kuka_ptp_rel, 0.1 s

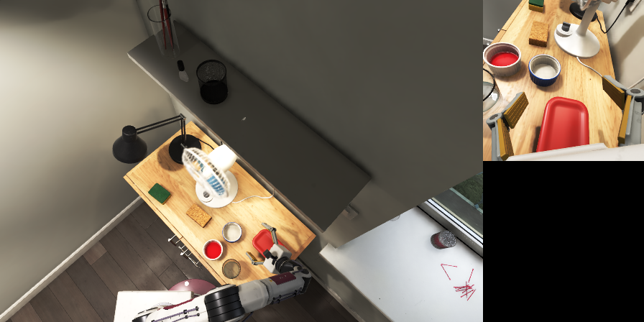R joints 73 40 96 -131 -77 10, 349 -381 130, 62 51 -60, 78 -47 41, 130. Camera 120 -320 1489, 40 0 -92, 0 -100 0

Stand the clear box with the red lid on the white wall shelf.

PTP_REL {A1 1.66, A2 4.29, A3 -5.82, A4 0.19, A5 -4.89, A6 4.75}
